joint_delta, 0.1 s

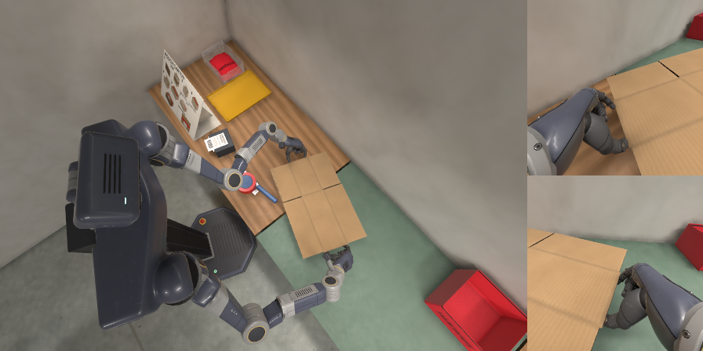R joints 55 51 -78 52 90 -42 -13, 610 -293 116, 1 50 -87, 100 -1 0, 44, tips 14 7 124, 15 87 126, 6 43 74, -10 40 66, -21 39 60. L joints -25 44 75 63 3 -68 -39, 610 177 115, 0 -49 -87, -100 -1 0, 43, tips 13 -7 124, 15 -87 125, 6 -43 74, -10 -40 66, -21 -39 59. Torso joints 701. Base. Camera 332 -258 1266, 7 33 -94, 95 -32 -4

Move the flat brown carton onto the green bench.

R497500499502500499501499t504500501i501500500m500500500r500500500l500500500 L495500501499504499501501t505501500i502499501m500500500r500500499l500500500 B499494502
